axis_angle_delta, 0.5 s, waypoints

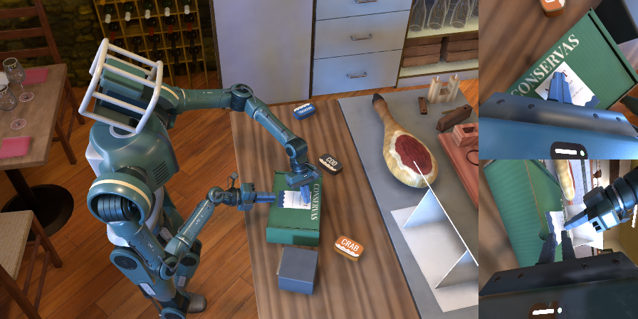R 455 95 953, 93 27 -25, 26 0 97, 13. L 582 100 947, 21 -32 -92, -83 -55 0, 0. Base. Camera 591 -1075 2381, -14 68 -72, 99 14 -7

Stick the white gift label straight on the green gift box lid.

right position: 1.4 -4.7 -0.7; rotation: -0.24 0.97 -0.09 0.1
left position: -1.4 0.7 -0.4; rotation: 0.35 0.93 -0.07 0.4; gripper: 0.1
base: 0.0 0.0 0.0
